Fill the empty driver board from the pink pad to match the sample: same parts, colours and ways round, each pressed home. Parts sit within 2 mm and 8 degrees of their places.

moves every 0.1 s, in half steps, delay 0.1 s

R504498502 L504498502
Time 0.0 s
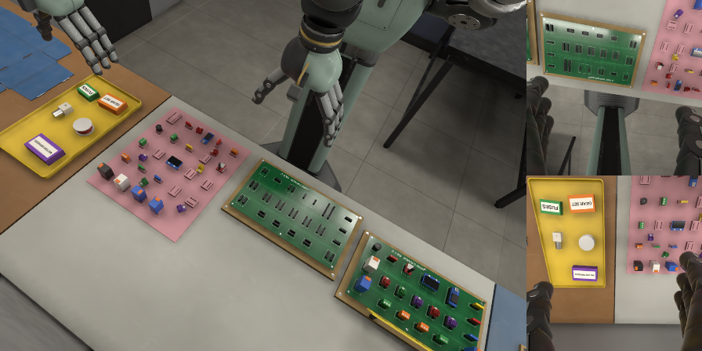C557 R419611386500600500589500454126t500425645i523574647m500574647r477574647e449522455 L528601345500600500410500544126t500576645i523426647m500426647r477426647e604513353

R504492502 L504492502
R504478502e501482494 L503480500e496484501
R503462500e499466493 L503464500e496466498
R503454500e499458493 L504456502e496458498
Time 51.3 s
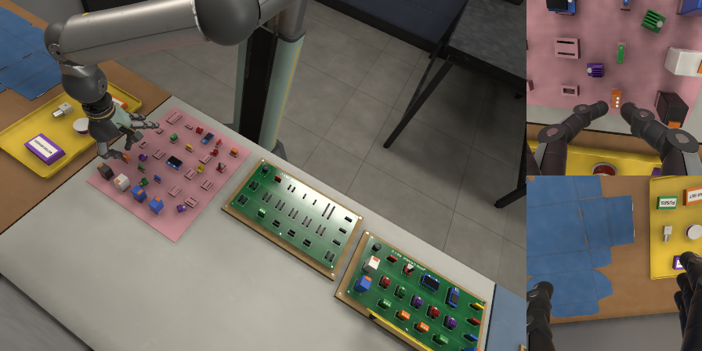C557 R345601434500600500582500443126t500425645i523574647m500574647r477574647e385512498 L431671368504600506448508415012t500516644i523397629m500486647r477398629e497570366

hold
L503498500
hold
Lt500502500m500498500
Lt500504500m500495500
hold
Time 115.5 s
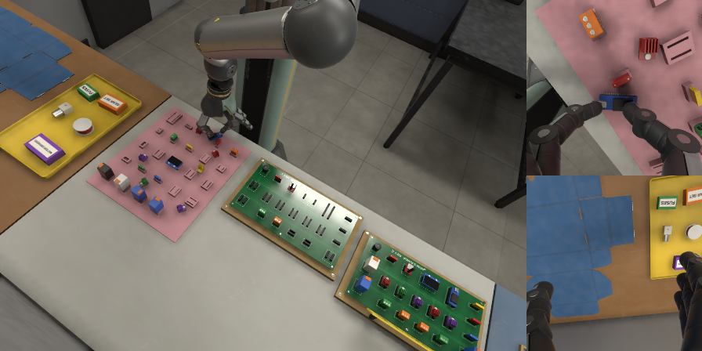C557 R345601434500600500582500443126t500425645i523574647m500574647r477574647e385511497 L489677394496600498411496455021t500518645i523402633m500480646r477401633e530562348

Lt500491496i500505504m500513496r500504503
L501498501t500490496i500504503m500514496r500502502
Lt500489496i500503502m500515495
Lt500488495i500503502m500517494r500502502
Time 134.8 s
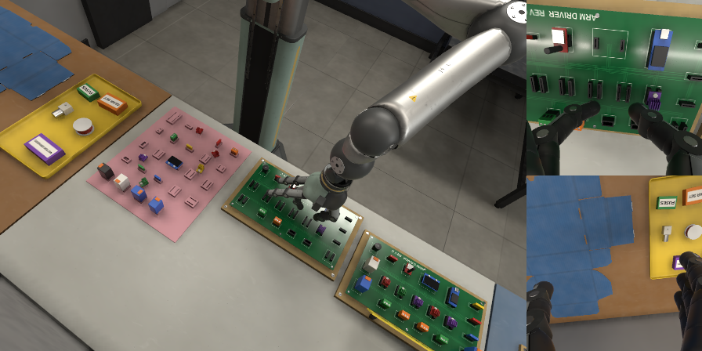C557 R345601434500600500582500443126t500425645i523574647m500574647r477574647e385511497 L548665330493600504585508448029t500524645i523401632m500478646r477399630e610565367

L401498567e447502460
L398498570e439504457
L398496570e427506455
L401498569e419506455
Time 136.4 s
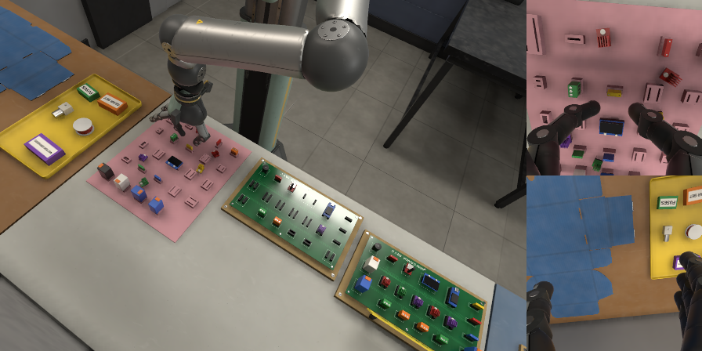C557 R345601434500600500582500443126t500425645i523574647m500574647r477574647e385511498 L472669381495600503585506448029t500524645i523398629m500478646r477398629e537571347

L501514501
hold
hold
hold
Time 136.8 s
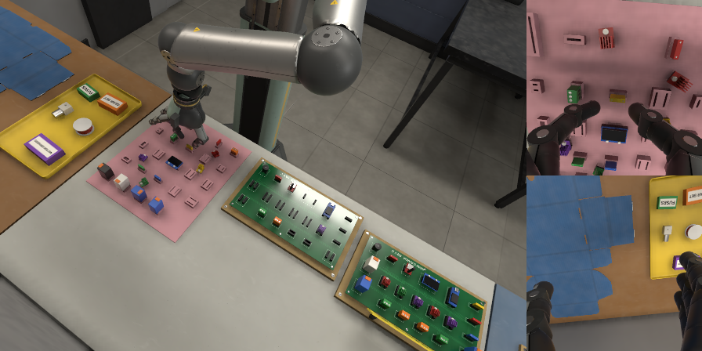C557 R345601434500600500582500443126t500425645i523574647m500574647r477574647e385511498 L471671381495600503585506448029t500524645i523398629m500478646r477398629e536574347

L504508498500502500500
L504520498499502499500
L504524498
L503522500
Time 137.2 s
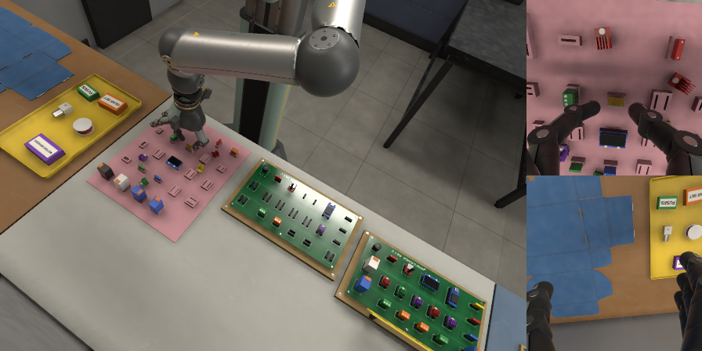C557 R345601434500600500582500443126t500425645i523574647m500574647r477574647e385511498 L471674381495600502585505447029t500524645i523398629m500478646r477398629e535575348

L503518500
L504514501
hold
hold
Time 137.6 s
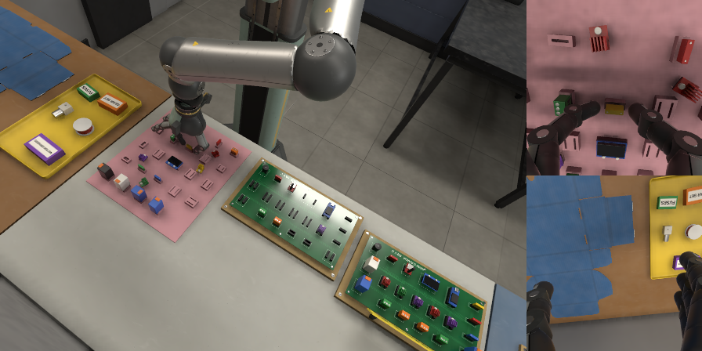C557 R345601434500600500582500443126t500425645i523574647m500574647r477574647e385511498 L472678381495600502585505447029t500524645i523398629m500478646r477398629e535578348

hold
Lt500497500m500503500
Lt500495500m500504500
Lt500495500m500504500
Lt500495500m500504500
Lt500495500m500504500
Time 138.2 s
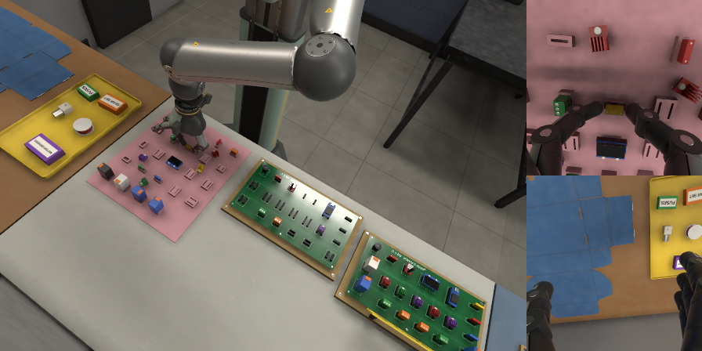C557 R345601434500600500582500443126t500425645i523574647m500574647r477574647e385511498 L472678381495600502585505447021t500520645i523398629m500481646r477398629e535578348

Lt500495500m500504500
Lt500498500m500504500
Lt500496498i500501501m500507497
Lt500488495i500504503m500519492r500505504
Lt500480490i500506505m500529484r500506505
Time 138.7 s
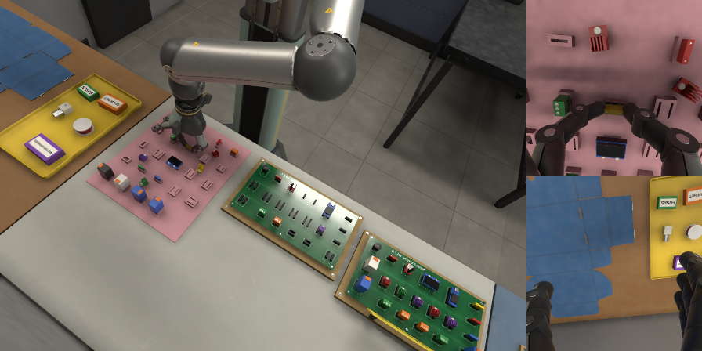C557 R345601434500600500582500443126t500425645i523574647m500574647r477574647e385511498 L472678381495600502585505447016t500517645i523398629m500484647r477398629e535578348

L501496501t500479490i500506505m500530484r500506505
L501490501t500479490i500506505m500530484r500506505
L503480500i500506505r500506505
L504470498i500507505r500507505
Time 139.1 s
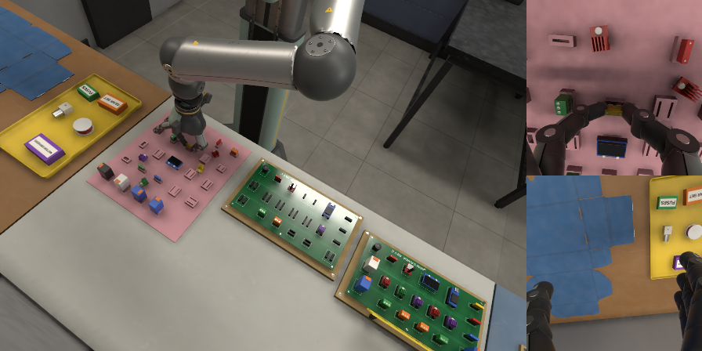C557 R345601434500600500582500443126t500425645i523574647m500574647r477574647e385511498 L471678381495600502585505447013t500516644i523403634m500485646r477403634e535577348

L513460495i500507504r500507504
L525450490i500507504r500507504
L544450481i500507504r500507504
L567456472i500507504r500507504e573464488
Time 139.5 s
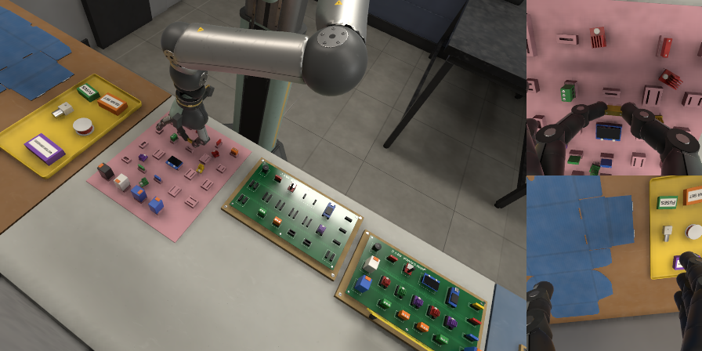C557 R345601434500600500582500443126t500425645i523574647m500574647r477574647e385511498 L474669380495600502585505447013t500516644i523412640m500485646r477412640e539573347

L587466461i500507504r500507504e596468493
L604478452i500507503e622478500
L614490450e634488511
L615496448e631490523
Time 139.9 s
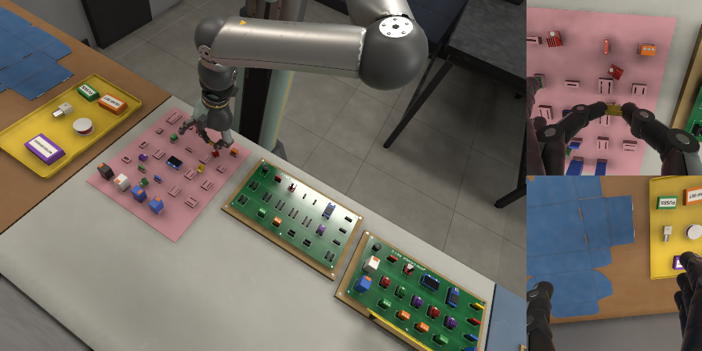C557 R345601434500600500582500443126t500425645i523574647m500574647r477574647e385511498 L491662371495600502585506447013t500516644i523420644m500485646r477420644e560566345

L615498448e626490534
L615498448
L615500448500500500500
L612500448
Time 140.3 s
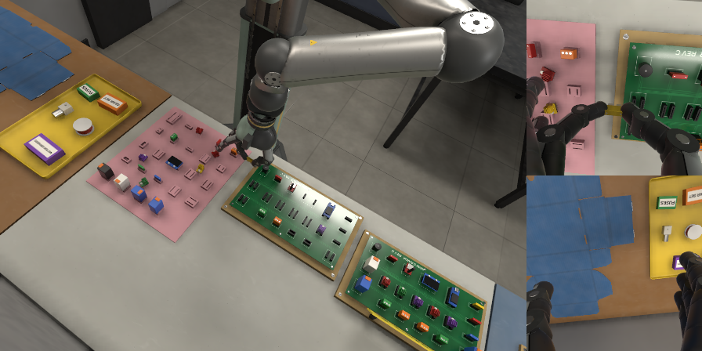C557 R345601434500600500582500443126t500425645i523574647m500574647r477574647e385511497 L516661360494600503585506447013t500516644i523423645m500485646r477421645e589564353

L615500448
L612498448
L611498450
L612500448
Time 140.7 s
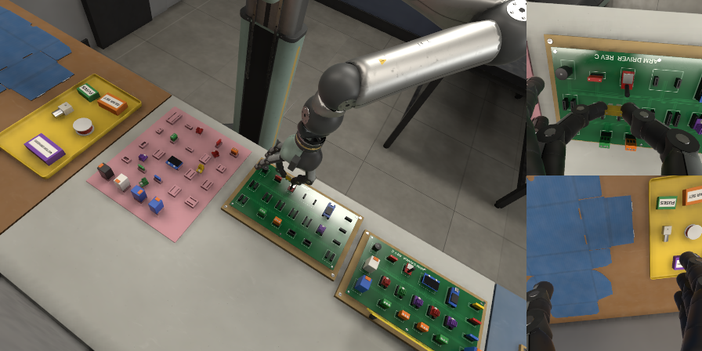C557 R345601434500600500582500443126t500425645i523574647m500574647r477574647e385512497 L538661350494600503585507447013t500516644i523423645m500485646r477421645e611564368

L611500450
L604500454
L596506458
L579516464
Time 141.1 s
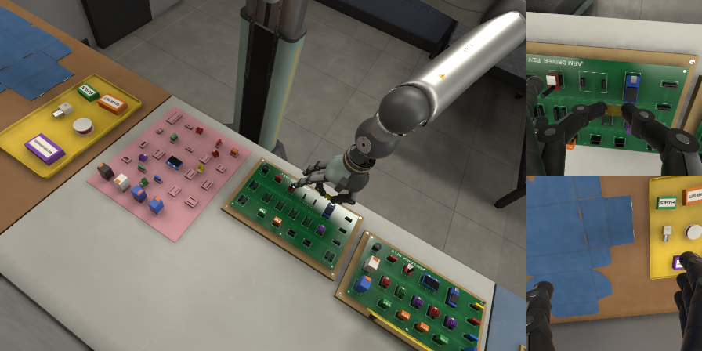C557 R345601434500600500582500443126t500425645i523574647m500574647r477574647e385512497 L565661337494600503585507447013t500516644i523423645m500485646r477421645e622564380

L560524473
L540532483
L520530493
L506522500
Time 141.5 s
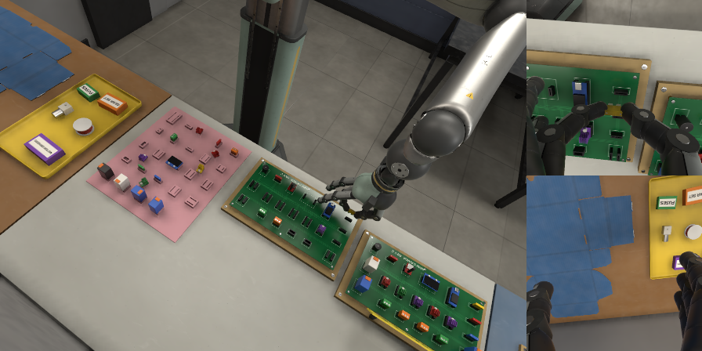C557 R346601434500600500582500443126t500425645i523574647m500574647r477574647e385512497 L578666331494600503585507447013t500516644i523423645m500485646r477421645e624564382

L500512503
hold
hold
hold
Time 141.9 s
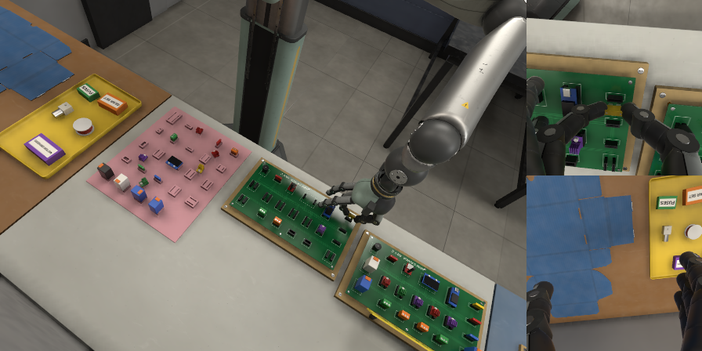C557 R345601434500600500582500443126t500425645i523574647m500574647r477574647e385512497 L580671330494600503585507447013t500516644i523423645m500485646r477421645e623565381

hold
hold
hold
L497498503
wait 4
L503500503501500499500
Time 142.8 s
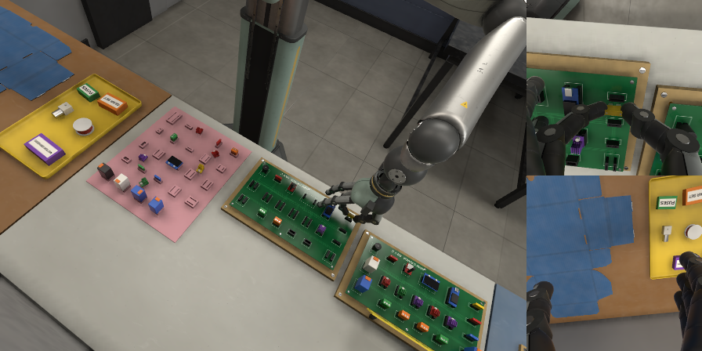C557 R345601434500600500582500443126t500425645i523574647m500574647r477574647e385512497 L579670330494600503585507447013t500516644i523423645m500485646r477421645e623565381

L503504503
L502508504
L500510503
L500510503
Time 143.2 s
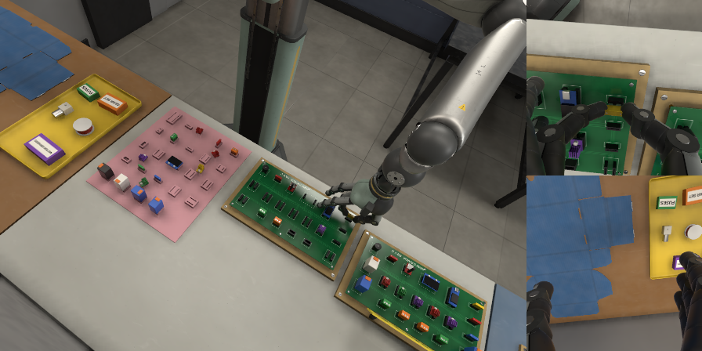C557 R345601434500600500582500443126t500425645i523574647m500574647r477574647e385512497 L579672330495600503585506447013t500516644i523423645m500485646r477421645e623565380

L502510504
L502514504
L502516504
L503520506
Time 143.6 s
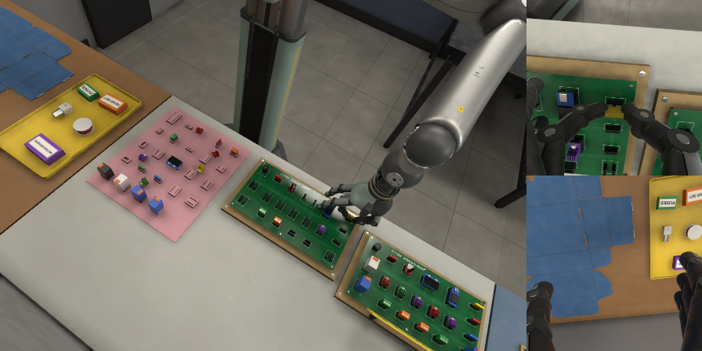C557 R345601434500600500582500443126t500425645i523574647m500574647r477574647e385512497 L580673330494600503585506447012t500516644i523423645m500486645r477421645e622565380

L502518504
L503516506
L503518506
L503520506
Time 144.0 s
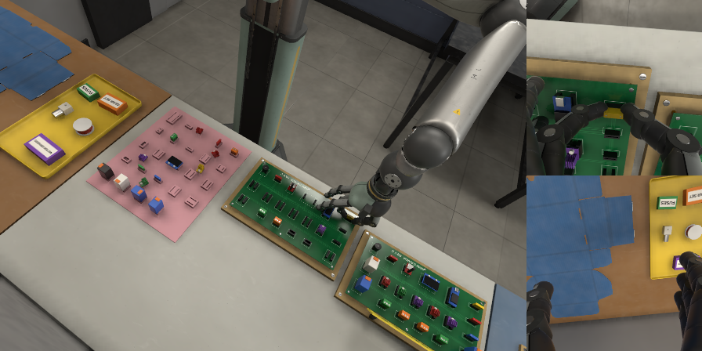C557 R345601434500600500582500443126t500425645i523574647m500574647r477574647e385512497 L580675330495600503585506447012t500515644i523423645m500486645r477421645e622565380

L501500499500500500500
L501500501501500501500
hold
hold
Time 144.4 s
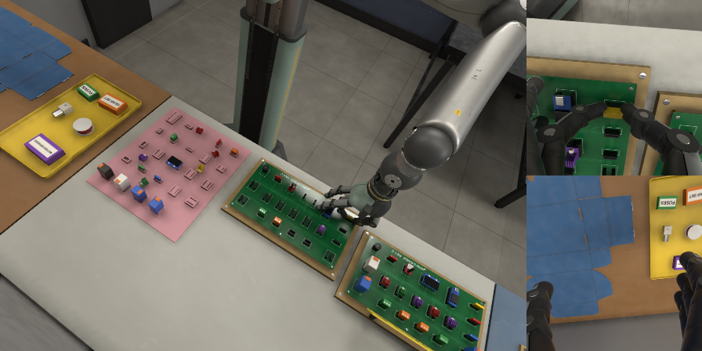C557 R345601434500600500582500443126t500425645i523574647m500574647r477574647e385512497 L580675330494600503585506447012t500515644i523423645m500485645r477421645e622565380

hold
hold
L502504504t500483492m500526487
Lt500493497m500512496
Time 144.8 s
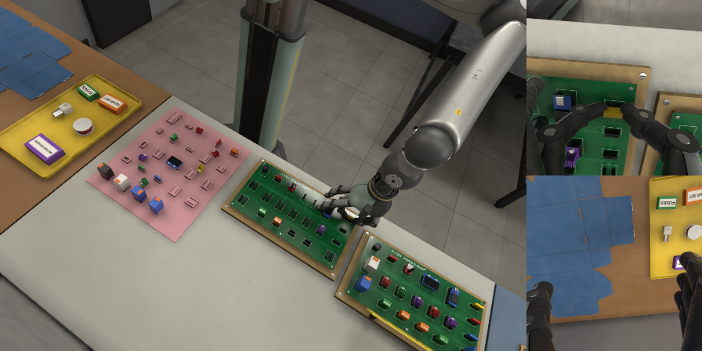C557 R345601434500600500582500443126t500425645i523574647m500574647r477574647e385512497 L580675330494600503585506447012t500515644i523423645m500485645r477421645e622565380

Lt500501500m500500501
L502502504m500499500
hold
L500498503t500501500m500500499
L500492503t500503500i500498499m500498499r500498499
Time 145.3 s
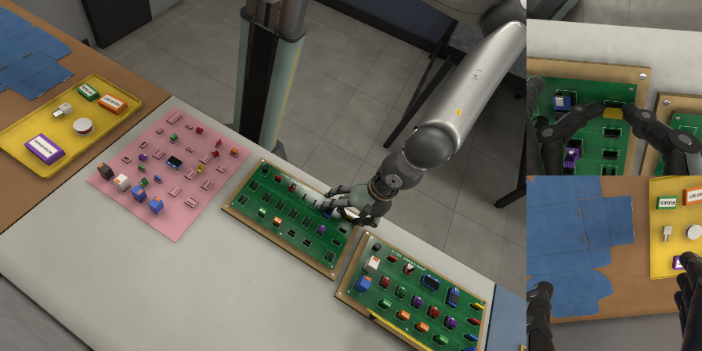C557 R345601434500600500582500443126t500425645i523574647m500574647r477574647e385512497 L580675330494600503585506447016t500517644i523423645m500483646r477421645e622565380

L500486503t500504500m500497500
L499474504
L492466506i500493497r500493496
L469464510t500502501i500485492r500487492
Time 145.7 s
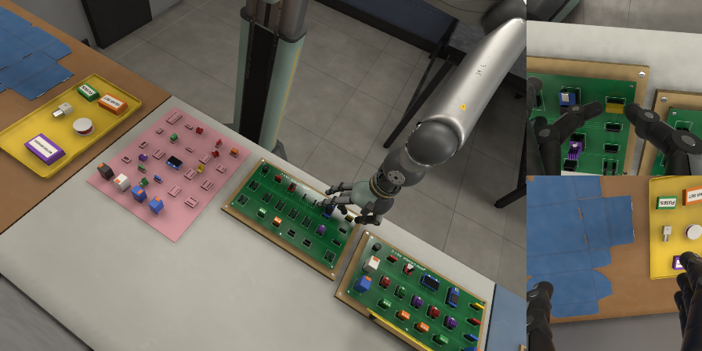C557 R346601434500600500582500443126t500425645i523574647m500574647r477574647e385512497 L580671331494600503585506447022t500520644i523421644m500481646r477419644e623565381

L447470516t500502501i500486492m500499501r500486492
L423480522i500487491m500498501r500487491
L406490528500498500500i500489492r500489492
L391494533
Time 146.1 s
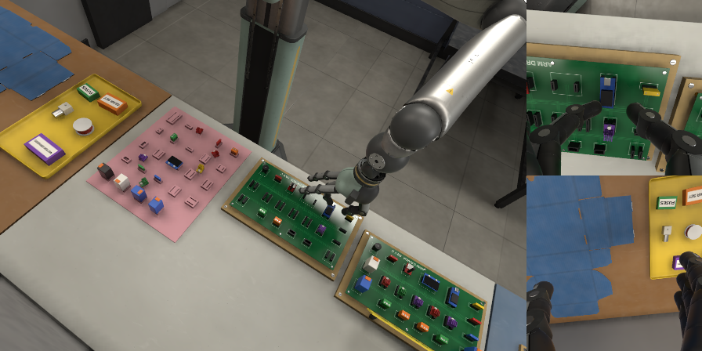C557 R346601434500600500582500443126t500425645i523574647m500574647r477574647e385512497 L566666334494600503585506447025t500522645i523406635m500479646r477404635e622564379

L380496536501498501500t500501500i500494496r500495496
L377498537i500497498
L376500538e418506430
L376500538
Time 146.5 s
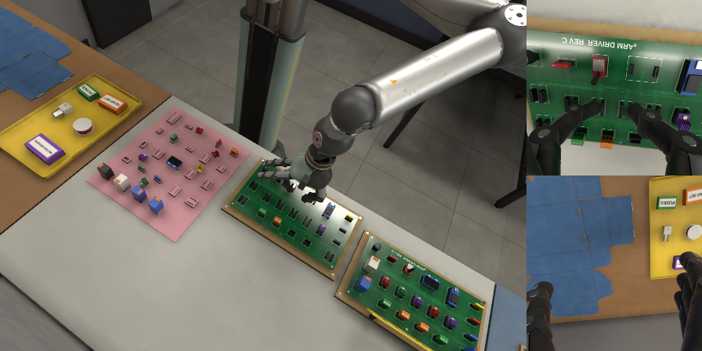C557 R345601434500600500582500443126t500425645i523574647m500574647r477574647e385512497 L540665342494600503586507449026t500523645i523398630m500479647r477398630e610567367

L377496537
L380500539501498501500
L376498538
L377498537e381512459
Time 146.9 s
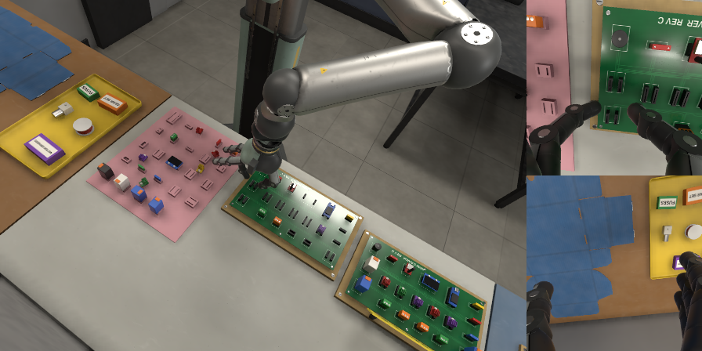C557 R345601434500600500582500443126t500425645i523574647m500574647r477574647e385512497 L513665350494600504586507449027t500523645i523398629m500479647r477398630e589569353

L377498537e375508467
L377500537499498501500e374506477
L376500538e373504487
L379498538e367492497
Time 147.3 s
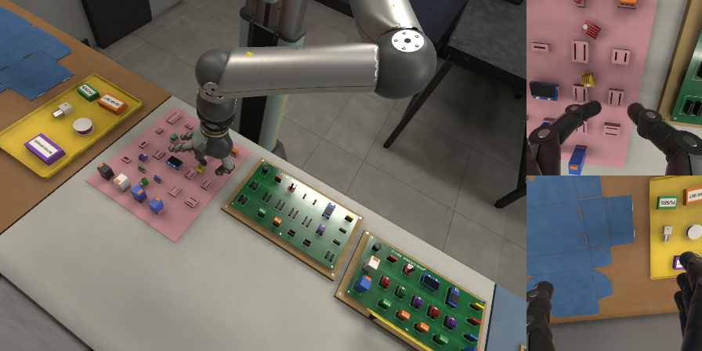C557 R345601434500600500582500443126t500425645i523574647m500574647r477574647e385512497 L489665357494600503586507450027t500523645i523398629m500479647r477398630e562571346

L380498536e371488507
L384498535
L388498533
L402502530501498501500
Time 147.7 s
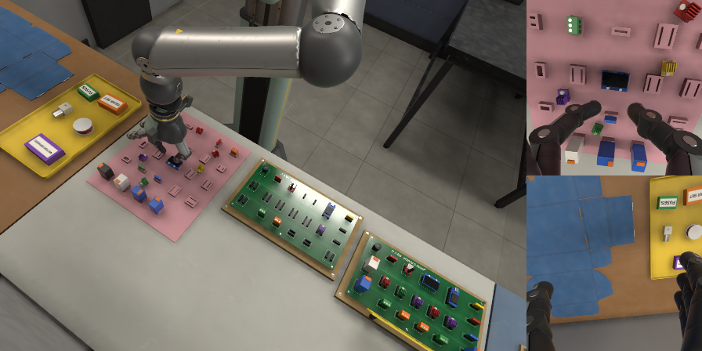C557 R345601434500600500582500443126t500425645i523574647m500574647r477574647e385512498 L459665365494600503587506450027t500523645i523398629m500479647r477398630e534570347

L420508525
L447518516
L469526510
L487524505
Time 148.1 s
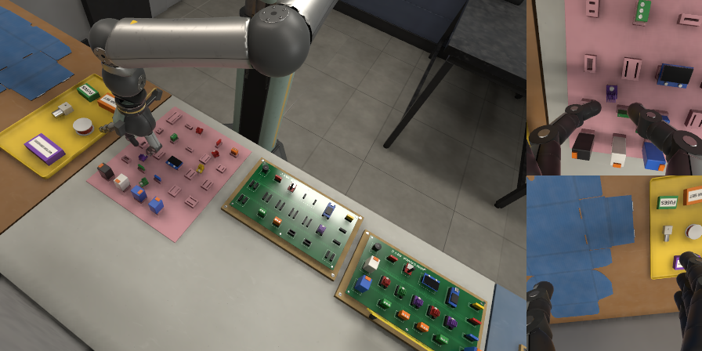C557 R345601434500600500582500443126t500425645i523574647m500574647r477574647e385512498 L443668370494600504587507451027t500523645i523398629m500479647r477398630e517572353

L499516501
L503510500
hold
hold
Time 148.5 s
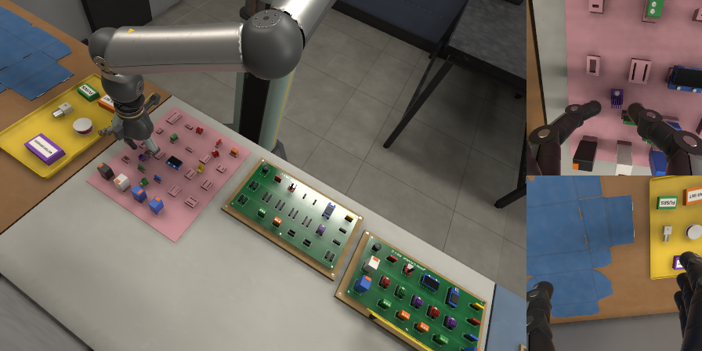C557 R345601434500600500582500443126t500425645i523574647m500574647r477574647e385512498 L442672370494600504587507451027t500523645i523398629m500479647r477398630e514575355

hold
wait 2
L506498500
hold
hold
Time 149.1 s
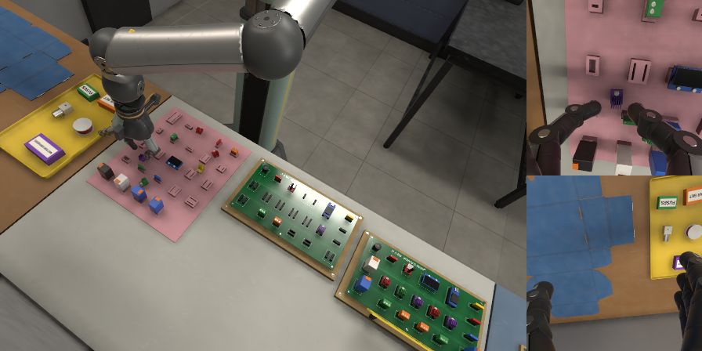C557 R345601434500600500582500443126t500425645i523574647m500574647r477574647e385512498 L442672370494600504587507451027t500523645i523398629m500479647r477398630e515575355

L503498500
hold
L503500500499498501500t500499500m500502500
L503508500499494501500m500503499
L501516501501490501500t500492498i500502502m500512496r500502501
L501518501t500498500i500500499m500502500r500500499
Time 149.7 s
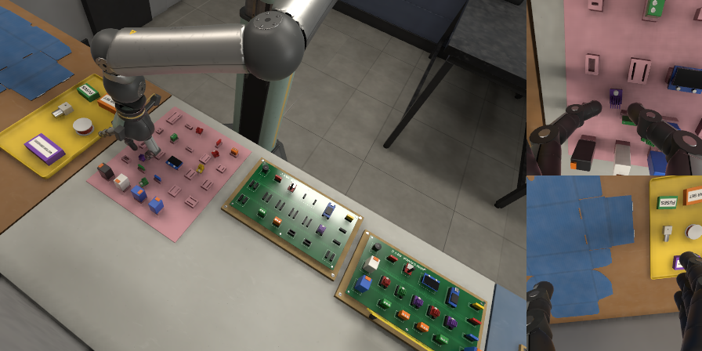C557 R345601434500600500582500443126t500425645i523574647m500574647r477574647e385512498 L442673370493600503588507453025t500523645i523398629m500480646r477398630e515576355

L503518500t500495499i500501501m500506499r500500499
L503516500t500490497i500503503m500513496r500504504e489504506
L501512501t500501501i500497497m500497501r500499500
L501504501499498501500i500497497r500498499
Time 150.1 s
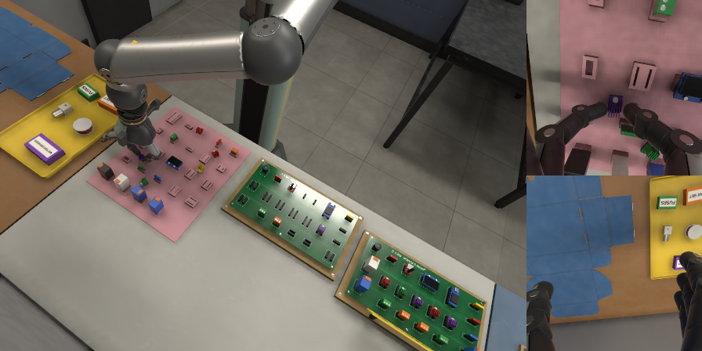C557 R345601434500600500582500443126t500425645i523574647m500574647r477574647e385512498 L442677370493600504589508456012t500517644i523400632m500488645r477399630e515578355

Lt500505502i500497497m500490503
Lm500495501
hold
Lt500498500m500502500
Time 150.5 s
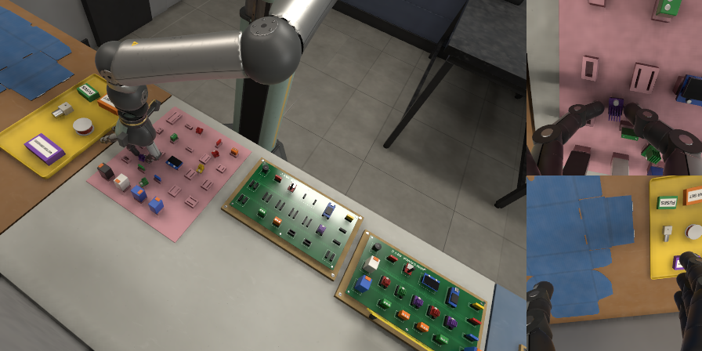C557 R345601434500600500582500443126t500425645i523574647m500574647r477574647e385511498 L442678370492600503590508456022t500520645i523397629m500481647r477397629e515578355

L503498500t500495500m500505500
hold
Lt500495500m500505500
Lt500495500m500505500
Lt500495500m500505500
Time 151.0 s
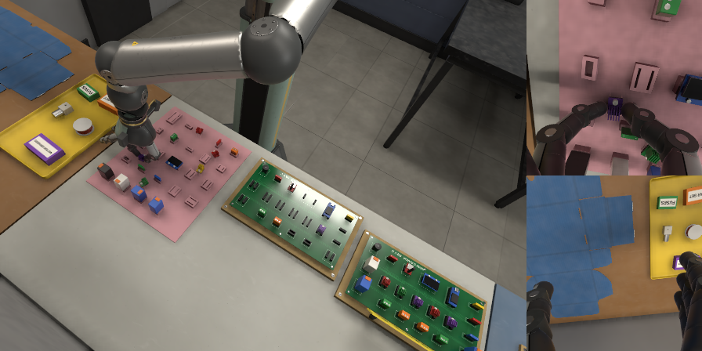C557 R345601434500600500582500443126t500425645i523574647m500574647r477574647e385511498 L442678370492600503590508456013t500516645i523397629m500485647r477397629e515578355

Lt500499500m500501500
Lt500492496i500503503m500513494r500502501
Lt500484492i500506505m500525487r500505504
Lt500479489m500532481r500506505
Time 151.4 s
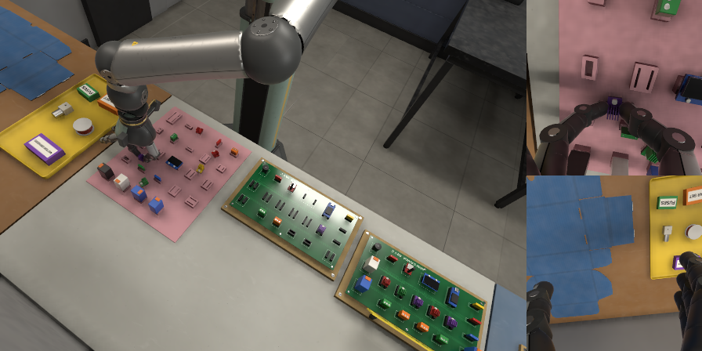C557 R345601434500600500582500443126t500425645i523574647m500574647r477574647e385511498 L442678370492600503590508456009t500514645i523397629m500487647r477398630e515578355

Li500506505m500530482r500506505
L503492500t500479489i500506505m500531482r500506505
L503484500t500480490i500507505r500506505
L507474498i500507505r500507505
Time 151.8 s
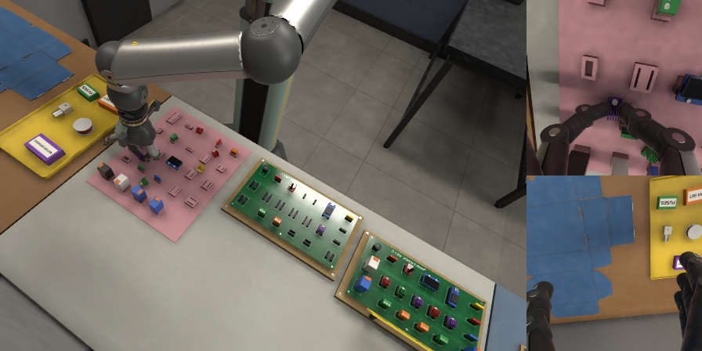C557 R345601434500600500582500443126t500425645i523574647m500574647r477574647e385511498 L442677370493600503590508456006t500512644i523404635m500489646r477405635e515578355

L514468497i500506504r500507504
L529464492500502500500i500506504r500504502
L546464485i500505503r500504502
L565472476500502500500r500506503
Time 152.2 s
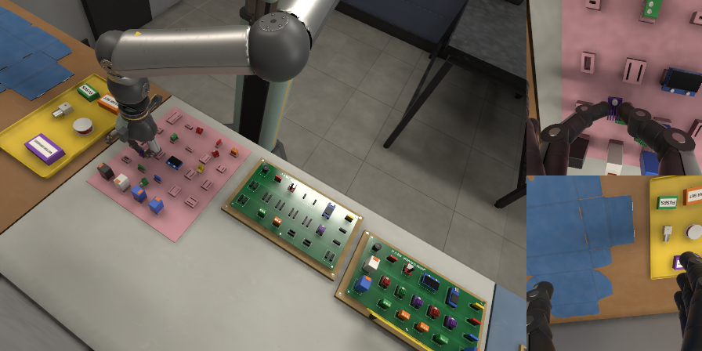C557 R345601434500600500582500443126t500425645i523574647m500574647r477574647e385511498 L444672369492600503589508456006t500512644i523411640m500489646r477412640e518574353

L585480469
L602488463500504500500i500502501r500506503e598484473
L610494460i500502501r500505502e604484478
L614498458501502499500
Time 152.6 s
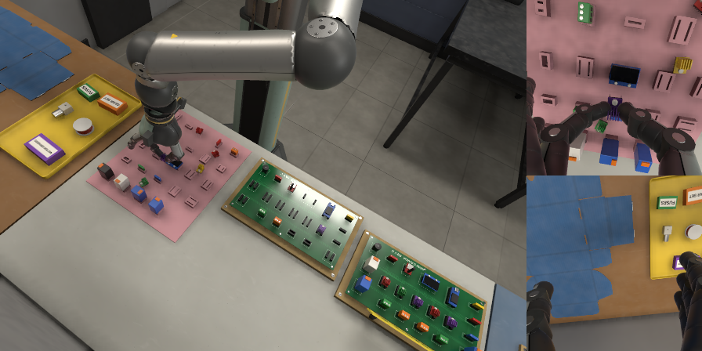C557 R345601434500600500582500443126t500425645i523574647m500574647r477574647e385511498 L459667363492600503589508455006t500512644i523415642m500489646r477418643e536571347

L613500460501502499500
L613500460500504500500i500502501r500501501
L617500458
L614498458501502499500e604484517
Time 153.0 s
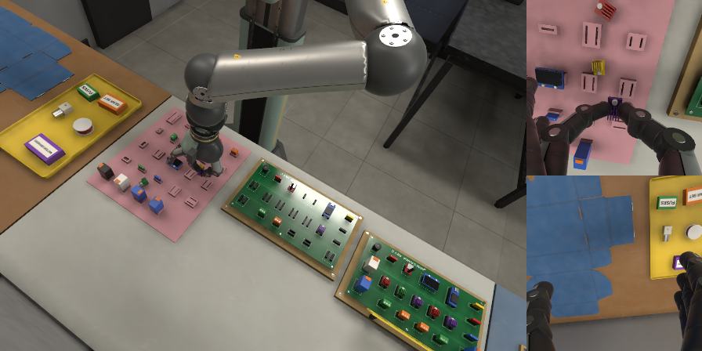C557 R345601434500600500582500443126t500425645i523574647m500574647r477574647e385512498 L486667353492600503587508452006t500512644i523417643m500489646r477422645e561569346

L614498458501502499500
L613498460500504500500
L613500460
L607498460500502500500
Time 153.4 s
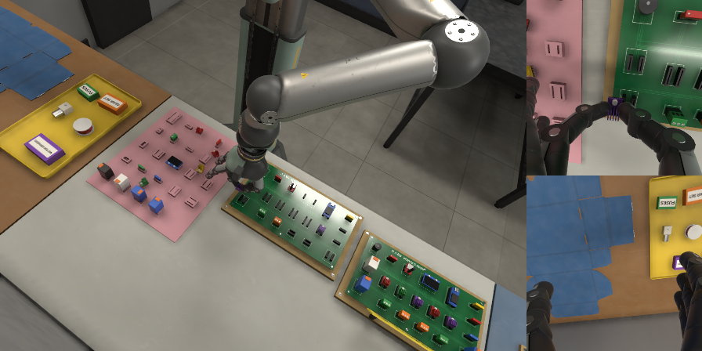C557 R345601434500600500582500443126t500425645i523574647m500574647r477574647e385512498 L511667343492600504586509450006t500512644i523418644m500489646r477422645e584567351

L602498463500502497500
L589500468500504497500
L577502473
L559504480500502500500
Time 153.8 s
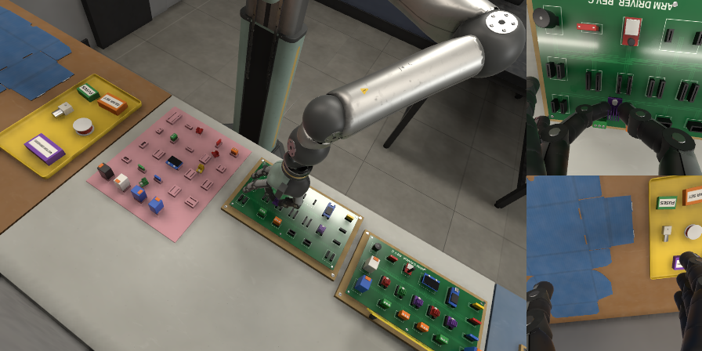C557 R345601434500600500582500443126t500425645i523574647m500574647r477574647e385512497 L533667335493600504585508448006t500512644i523418644m500489646r477422645e601566360

L542506487
L524510492
L510512498
L501508501
